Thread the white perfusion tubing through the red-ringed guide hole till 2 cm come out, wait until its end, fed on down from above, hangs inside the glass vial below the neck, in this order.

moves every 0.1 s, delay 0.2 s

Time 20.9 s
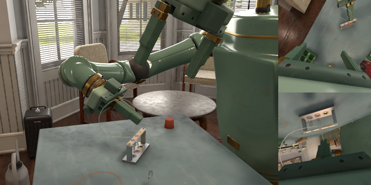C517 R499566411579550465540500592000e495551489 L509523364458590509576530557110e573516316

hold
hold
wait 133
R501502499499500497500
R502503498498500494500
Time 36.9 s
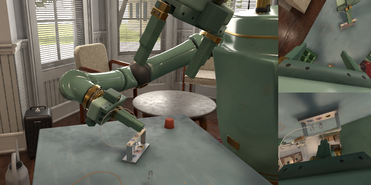C517 R500570409584541464540500592000e497555487 L509523364458590509576530557110e573516316

R501507500
R501506501
R500505501
hold
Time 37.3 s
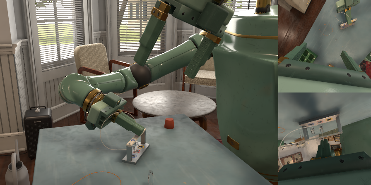C517 R500573409584541464540500592000e498556487 L509523364458590509576530557110e573516316

hold
hold
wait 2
R501501500500500500524
hold
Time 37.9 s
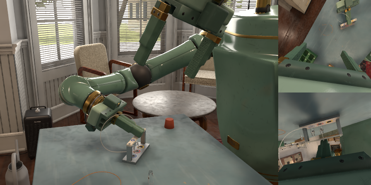C517 R500574409584541464540500592000e498556487 L509523364458590509576530557110e573516316

hold
hold
hold
R500501500
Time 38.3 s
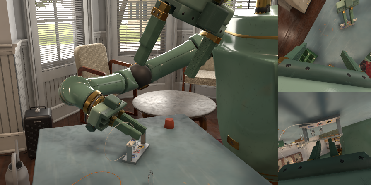C517 R500574409584541464540500592024e498556487 L509523364458590509576530557110e573516316

hold
hold
hold
hold
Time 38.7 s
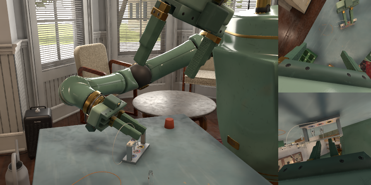C517 R500574409584541464540500592024e498556487 L509523364458590509576530557110e573516316

hold
hold
hold
hold
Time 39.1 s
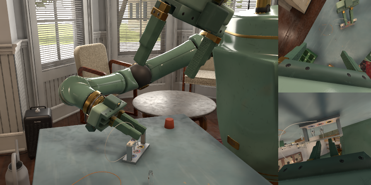C517 R500574409584541464540500592024e498556487 L509523364458590509576530557110e573516316

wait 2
R499500501500500500506 L501502504498502501460
R496499502 L500503510496504501460
R492497504 L499505519492508502460
R489496505 L499508526488512503460
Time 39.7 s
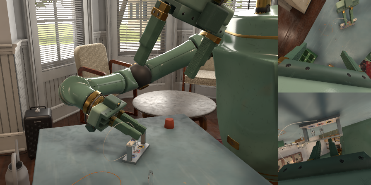C517 R500574409584541464540499592028e498556487 L509524365457590508577531556105e573516316

R484495507 L499510530486513503460
R481493509 L499511530486513503488
R480491510500501500500 L498513530487513502500
R482490509500502501500 L498513530487514502500
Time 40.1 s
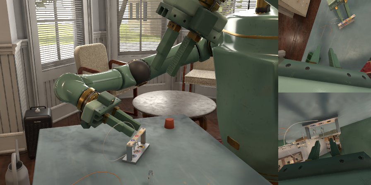C517 R495572411584541464540499592030e496552486 L508526374455589501583541538025e567513320

R484488510501503503500 L498514529486514502500
R486486511503504505500 L499515528486513501500
R486485511503506505500 L498516528486512500500
R486485511503506505500 L498517527486513500500
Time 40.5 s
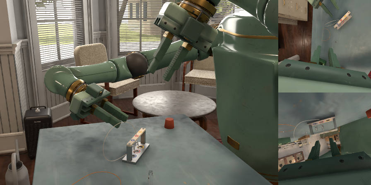C517 R487567415582543462542500591030e494546487 L507532387451587492586549512024e557508327

R488486510502505505500 L497518525486513500500
R490488508502504504500 L497518524486513500500
R493492506502503503500 L496518522485512499500e483483527
R496495504501502502500e499498504 L496519520485512499500
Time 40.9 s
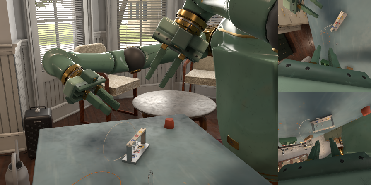C517 R481561420575550457549499587030e492542493 L506539398449584483586549485024e547504337

L496519518485512498500
L495521516485512497500
L494520514485512498500e491485527
L494520512486512498500e493486528
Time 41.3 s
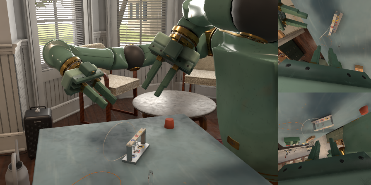C517 R479558422572553456552500585030e492541495 L504547407447581474582541460024e540499349

L494519509486511497500
R500501500 L493520506485511496500
L492520503485511495500
L492519500485510496500
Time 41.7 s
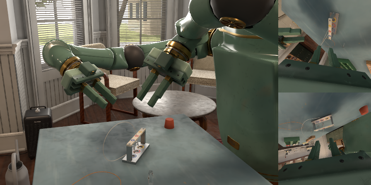C517 R479558422572553456552500585030e492541495 L501555412445576465575526439024e536495361

L493517498487508496500e498492518
L494513497490507497500e501490514
L496509498494505498500e501494507
L498506498496503498500e500499503
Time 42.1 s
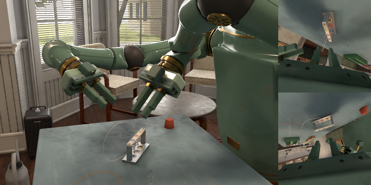C517 R479558422572553456552500585030e492541494 L497563412444571457566507425024e533494370

L499503499
hold
hold
hold
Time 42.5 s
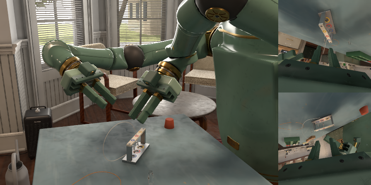C517 R479558422572553456552500585030e491541495 L496565411444570455562500422024e533493372

hold
hold
L501501500
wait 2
L500503499
L499506498
L497508497
L495510496500499500500
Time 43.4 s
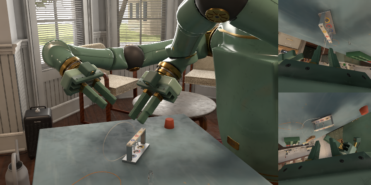C517 R479558422572553456552500585030e491541495 L496566411444570455562500422024e533493372

L495510495
L496509496500499501500
L498506497
L499504498
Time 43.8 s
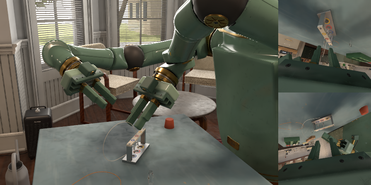C517 R479558422572553456552500585030e491541495 L494569409444570455563500422024e532496371

hold
L500501500
hold
hold
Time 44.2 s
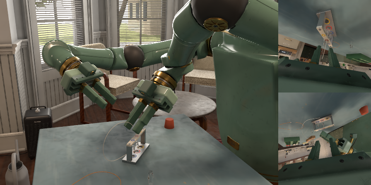C517 R479558422572553456552500585030e491541495 L493571408444569454563500423024e531497371

L501501500500500500476
hold
hold
hold
hold
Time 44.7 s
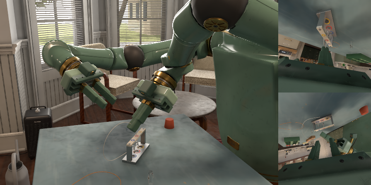C517 R479558422572553456552500585030e491541495 L493571408444569454563500423000e531497371

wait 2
L501502501498500502500
L502503502496500505500e500492516
L502503502495500506500
L502503501495500506500e501490519
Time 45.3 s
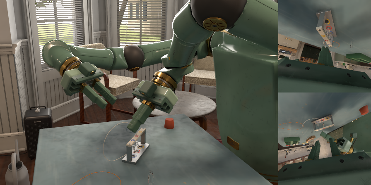C517 R479558421572553456552500585030e491541495 L493571408443567453563500423000e531497372

L502504501495500506500
L502503501495500506500
L502503501495500506500
L502504501496500506500
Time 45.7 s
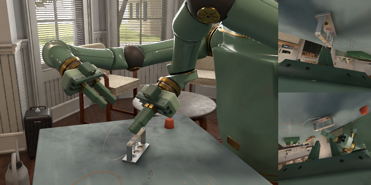C517 R479558422572553456552500585030e491541495 L494572409437558449563500422000e531494381

L502504501496500506500
L501503501495500505500
hold
hold
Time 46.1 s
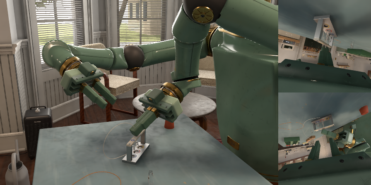C517 R479558422572553456552500585030e491541495 L494574409432549445563500422000e530495388

L501501500
hold
hold
hold
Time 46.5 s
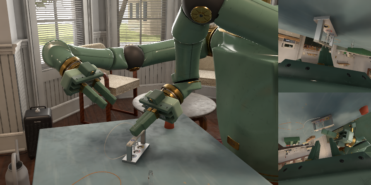C517 R479558422572553456552500585030e491541495 L494574409432547444563500422000e530495391

L501501500500500501518
hold
hold
hold
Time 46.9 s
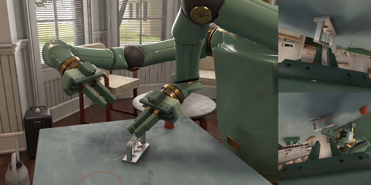C517 R479558422572553456552500585030e491541495 L494574409431547444563500422018e530495391

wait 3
L502499501500500499512
L505496504501500498500
L510491507502500498500
L513486508502501497500
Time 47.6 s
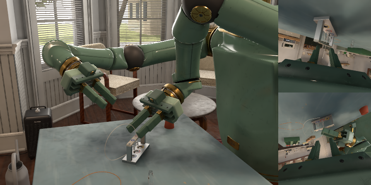C517 R479558422572553456552500585030e491541495 L495573410432547444563500422030e530495391

L513480506504503494500
L511475502505505492500
L511473499506506492500e514480461
L511473498506506492500
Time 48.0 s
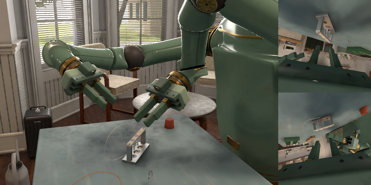C517 R479558422572553456552500585030e491541495 L500566412434555449561499421030e533490388

L509475498506506492500
L508478499505506493500
L506485500503504495500
L504492500
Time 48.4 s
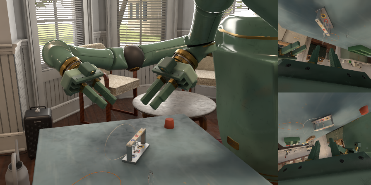C517 R479558422572553456552500585030e491541495 L504555412437566460553500415030e538483373

L502497500501501499500
hold
L500501500500500500500
hold
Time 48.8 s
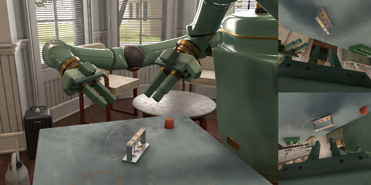C517 R479558422572553456552500585030e491541495 L505551412438569464550500413030e542481367

hold
hold
hold
hold
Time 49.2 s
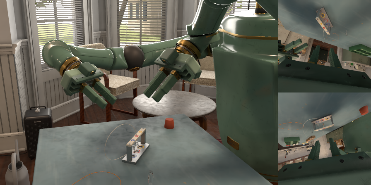C517 R479558422572553456552500585030e491541495 L505551412438569464550500414030e542481367

hold
hold
hold
hold
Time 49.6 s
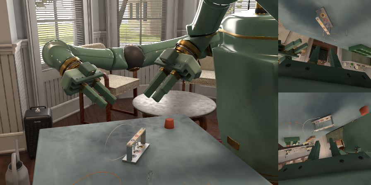C517 R479558422572553456552500585030e491541495 L505551412438569464550500414030e542481367

hold
hold
hold
hold
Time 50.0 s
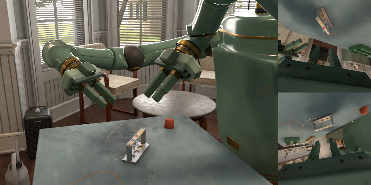C517 R479558422572553456552500585030e491541495 L505551412438569464550500414030e542481367

hold
hold
hold
hold
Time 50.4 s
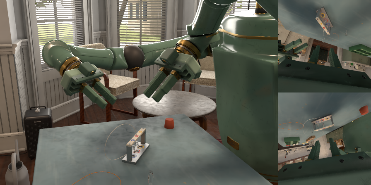C517 R479558422572553456552500585030e491541495 L505551412438569464550500414030e542481367

hold
hold
hold
hold
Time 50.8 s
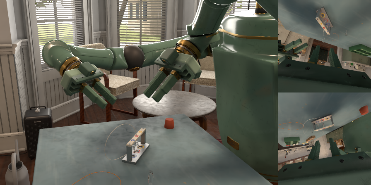C517 R479558422572553456552500585030e491541495 L505551412438569464550500414030e542481367

hold
hold
hold
hold
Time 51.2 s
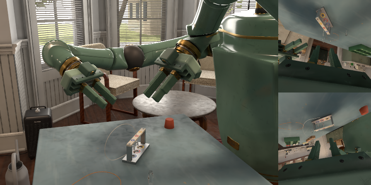C517 R479558422572553456552500585030e491541495 L505551412438569464550500414030e542481367

done
